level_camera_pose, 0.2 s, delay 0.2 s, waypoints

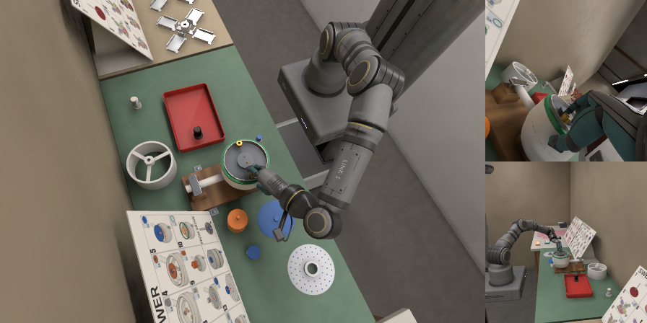R 68 677 232, -31 88 37, -56 -48 68, 25, tips 13 13 105, 13 66 106, 5 37 63. Base. Camera 804, 5 92 38, 100 -5 0
R517669308469588537444452568025t500500500i500500500m500500500 B500500500

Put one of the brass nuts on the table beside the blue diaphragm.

R517663308470588537444452568025i500500499 B499500500
